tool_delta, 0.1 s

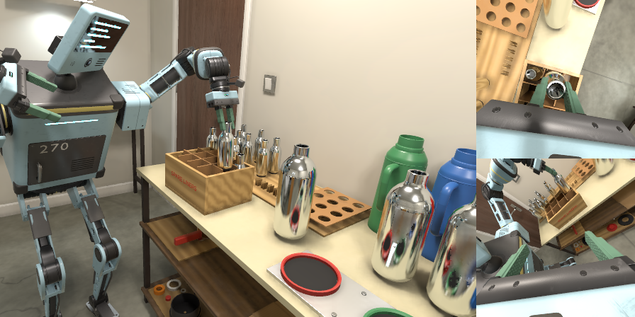R -466 150 803, 58 48 66, 43 50 -75, 110. L -20 242 1071, 24 94 -26, -73 0 -68, 31. Base. Camera 542, 2 32 95, 100 -8 0

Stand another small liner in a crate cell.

R500500500 L483499548500500500489 B500500500
